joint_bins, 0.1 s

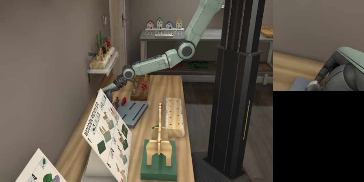R joints 27 20 56 0 -34 31, 672 -263 57, 27 21 -94, 62 -78 1, 6, tips 20 39 149, 21 76 151, 8 53 90, -13 49 80. Torso joints 822. Base. Camera 1293 1110 834, -48 -78 -41, -85 53 -2

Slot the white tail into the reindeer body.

128 128 128 128 128 128 0 128 129 128 129 125 129 128 128 128 128 128 128 128 128 128 128
